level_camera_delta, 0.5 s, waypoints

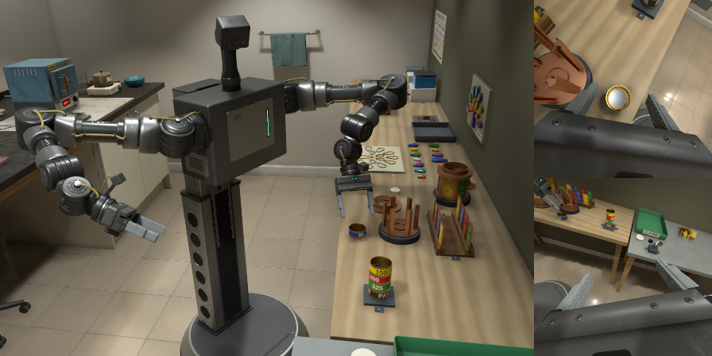R -293 568 947, 88 46 -11, 9 -39 -92, 110. L 255 736 1300, 7 81 -58, -99 0 -12, 85. Base. Camera 1673, -2 42 91, 100 5 0

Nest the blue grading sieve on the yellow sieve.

R500500500500500500500 L500513523501501500500 B500500500
